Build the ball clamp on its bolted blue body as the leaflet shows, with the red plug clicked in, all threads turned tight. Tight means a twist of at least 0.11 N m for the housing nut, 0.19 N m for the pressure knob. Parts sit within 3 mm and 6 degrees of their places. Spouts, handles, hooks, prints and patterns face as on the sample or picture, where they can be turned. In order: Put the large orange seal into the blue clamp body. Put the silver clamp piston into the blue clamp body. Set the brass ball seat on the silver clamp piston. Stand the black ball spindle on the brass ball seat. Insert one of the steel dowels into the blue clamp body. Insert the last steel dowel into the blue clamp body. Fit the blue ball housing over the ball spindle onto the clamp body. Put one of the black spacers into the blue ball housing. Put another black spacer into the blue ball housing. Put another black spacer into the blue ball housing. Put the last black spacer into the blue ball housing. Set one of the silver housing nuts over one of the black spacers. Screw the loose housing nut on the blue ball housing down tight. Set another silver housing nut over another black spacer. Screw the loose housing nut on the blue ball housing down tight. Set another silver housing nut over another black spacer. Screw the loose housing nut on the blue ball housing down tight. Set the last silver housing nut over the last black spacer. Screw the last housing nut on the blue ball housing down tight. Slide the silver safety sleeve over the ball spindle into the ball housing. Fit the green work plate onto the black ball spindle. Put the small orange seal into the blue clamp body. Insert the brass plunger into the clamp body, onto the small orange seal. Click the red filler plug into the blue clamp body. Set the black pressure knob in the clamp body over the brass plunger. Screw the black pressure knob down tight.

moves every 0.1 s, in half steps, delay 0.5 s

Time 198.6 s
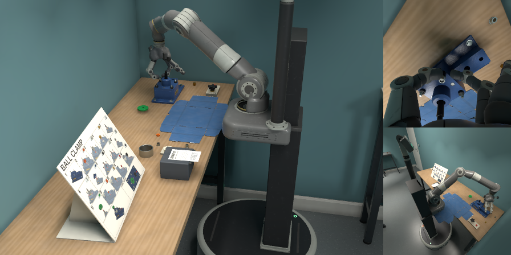C527 R456718822500600499584500554014t500479658i530624657m500517660r470624657e494622735

R482502561t500501499
R471504518t500506497
R473500451
R487498415
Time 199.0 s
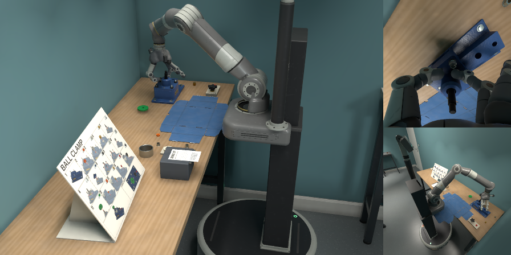C527 R459717812500600500584500554014t500481658i530624657m500518661r470624657e496616726

R519498441
R534502484m500491497
R530500550
R510500584m500498500
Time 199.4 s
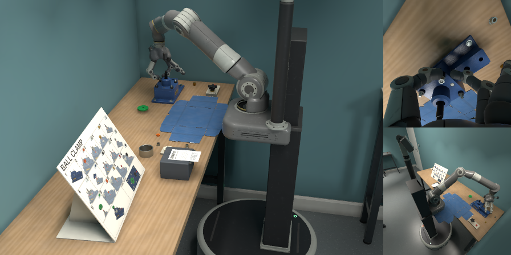C527 R456718822500600499584500554014t500479658i530624657m500517660r470624657e494622735

R481502559t500501500
R471506524m500501500
R475504498t500504499
R487498495t500501500
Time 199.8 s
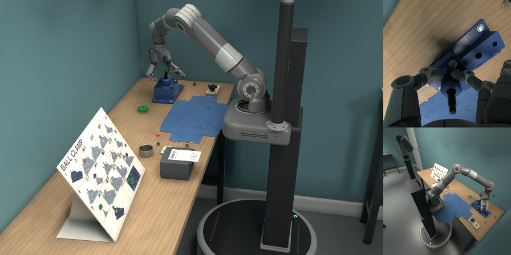C527 R458717812500600500584500554014t500481657i530624657m500518660r470624657e496616726

hold
hold
R498500453
R503500415e504462428
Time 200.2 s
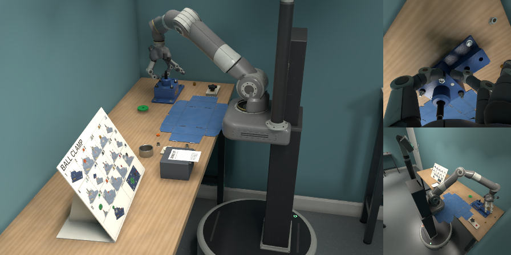C527 R456718823500600499584500554013t500480658i530624657m500517660r470624657e494622736

R522498437e510466445
R534502484m500491498
R530502550
R510500584m500498500
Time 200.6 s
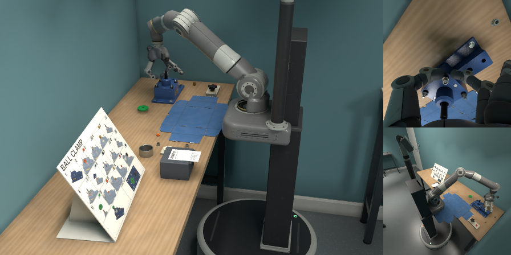C527 R454718822500600500584500554013t500481658i530624657m500517660r470624657e494623735

R481502559t500502499
R470502516t500507497m500501500
R471500452
R487498415t500502499
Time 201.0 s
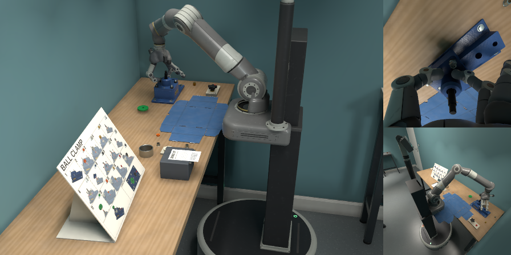C527 R459718812500600500584500554014t500481658i530624657m500518660r470624657e496616726

R520498442
R534502484m500491497
R529502548t500499500m500494498
R510500584m500498499
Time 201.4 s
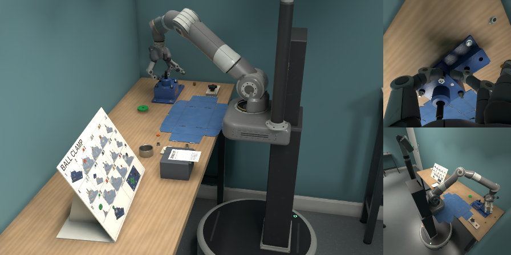C527 R456718822500600499584500554014t500479659i530624657m500516660r470624657e494623735

R483502559
R472506515t500506498
R471502452
R487496415t500502499
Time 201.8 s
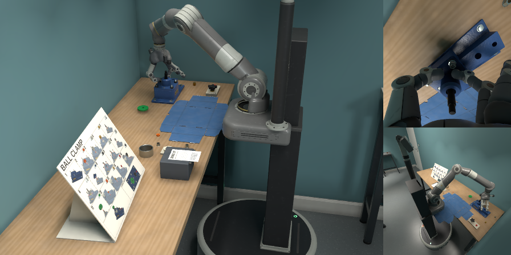C527 R459718812500600500584500554014t500481658i530624657m500519661r470624657e496616726

R520496442
R534502484m500491497
R530502550
R510500584t500500501m500499500
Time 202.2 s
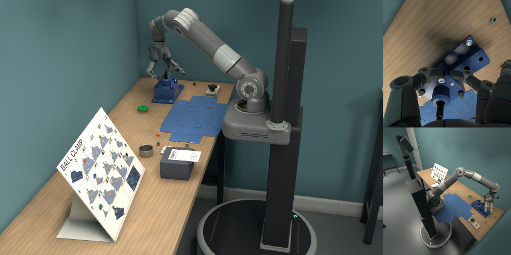C527 R456718822500600499584500554014t500479658i530624657m500516660r470624657e494622735

R481502559t500501500
R472504515
R473502451t500504498
R487498415t500501499
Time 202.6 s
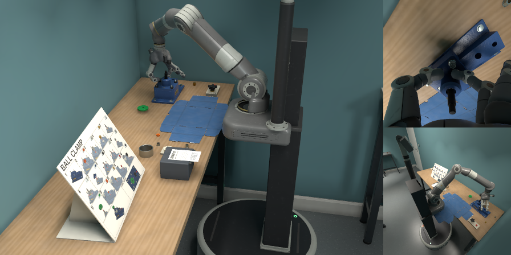C527 R459718812500600500584500554013t500481657i530624657m500518660r470624657e496616726

R519498441
R534502484m500490496
R529500548
R510500584m500498499
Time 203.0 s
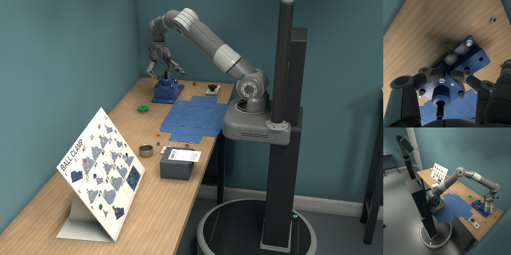C527 R456718822500600499584500554014t500480658i530624657m500517660r470624657e494622735

R481502559t500501500
R470504516t500506498m500501500
R473500451e489492461
R489496415t500502500
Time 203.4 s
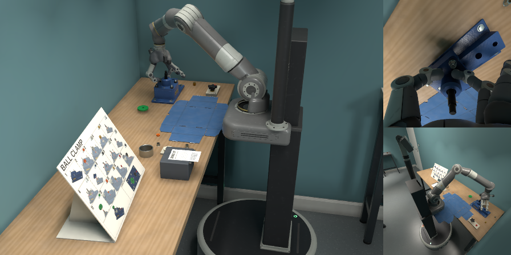C527 R458718812500600500584500554014t500481657i530624657m500518661r470624657e497616727

R519498441
R537504481m500490497
R528502546
R510500584m500498500
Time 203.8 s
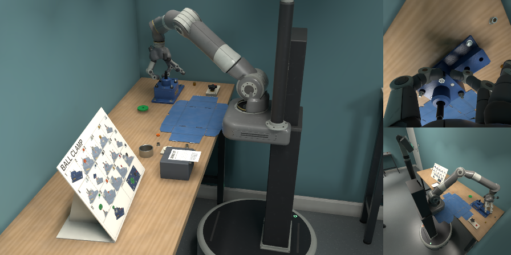C527 R456718822500600499584500554014t500479658i530624657m500516660r470624657e494622735

R483500559
R471504518t500505498
R471502452
R490498416
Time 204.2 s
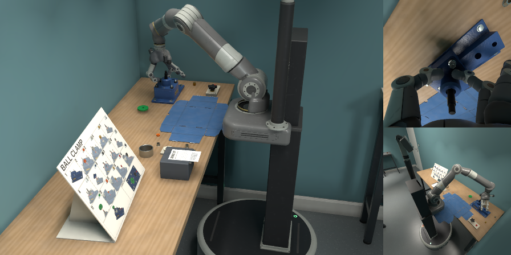C527 R459718812500600500584500554014t500481658i530624657m500519660r470624657e496616726

R521498442
R534502484m500490496
R529500548
R510500584m500499499
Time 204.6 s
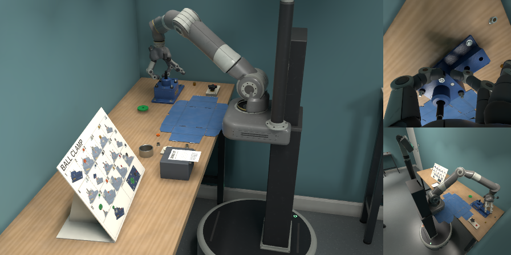C527 R456718822500600499584500554014t500480659i530624657m500517660r470624657e494622735

R481502559
R471504518t500506498m500501501
R471502452
R489498415
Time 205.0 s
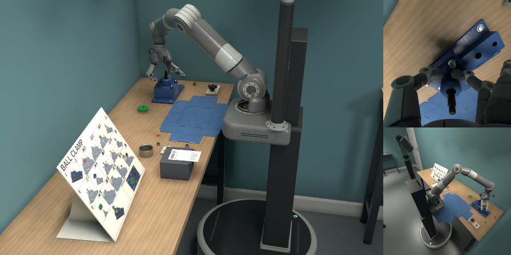C527 R459718812500600500584500554014t500481658i530624657m500518660r470624657e496616726

R521496440t500501500
R534502484t500499500m500490496
R530500550
R512500583m500498499
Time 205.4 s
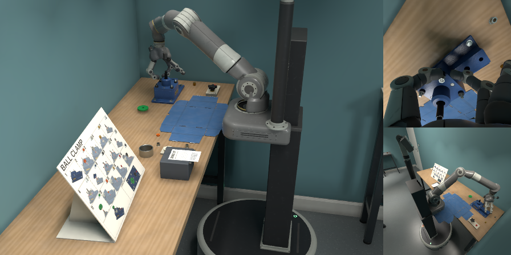C527 R456718822500600499584500554014t500480658i530624657m500517660r470624657e494622735

R483502550t500501500
R474504505t500507498
R484500474t500506498
R501496469t500502499e498488472
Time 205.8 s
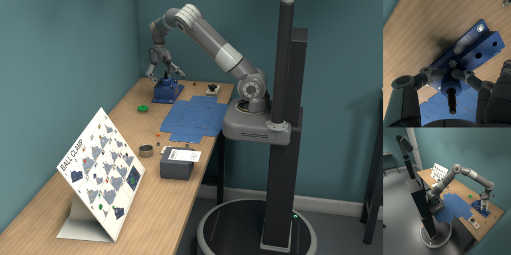C527 R458717812500600500584500554014t500481658i530624657m500519661r470624657e496616726

R508496483
R504498494
hold
hold
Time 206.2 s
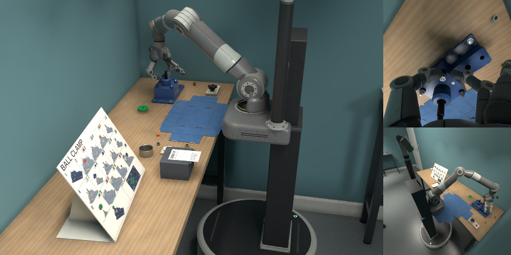C527 R456718821500600500584500554014t500479659i530624657m500517660r470624657e494621734

hold
hold
R500500500503488497500t500499500m500501500
R501500502506476493500
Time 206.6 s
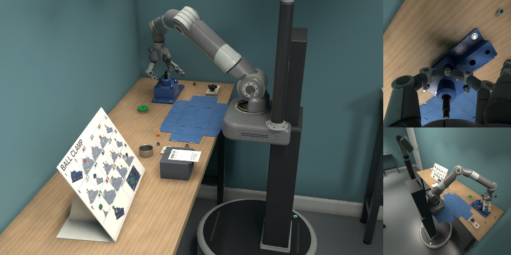C527 R457717817500600500584500554012t500481658i530624657m500517660r470624657e495619730

R501500502508468490500
R503502501508466490500
R502502499507472492500
R500500500506480495500t500504500m500496500
Rt500505500m500495500
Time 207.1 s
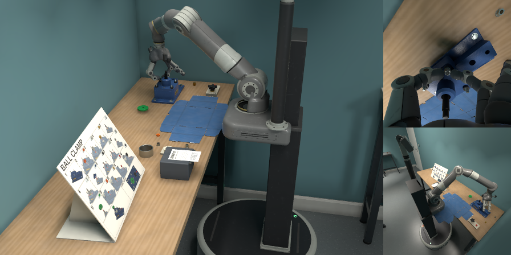C527 R457717817501600501582499557012t500481658i530624657m500517660r470624657e494619730

R500500500m500495500
R503500501500500500500t500499500m500495500
Rt500506496i500498502m500489494r500498502
Rt500513491i500495505m500479485r500494505
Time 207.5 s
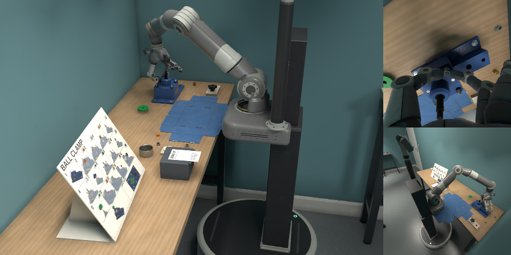C527 R457717817507599507566490574014t500480658i530624657m500518660r470624657e494618728

R500502500t500520486i500493506m500472478r500493506
Rt500520487i500492507m500473481r500492506
Rt500521486i500492506m500472480r500492506
Ri500492506r500492506
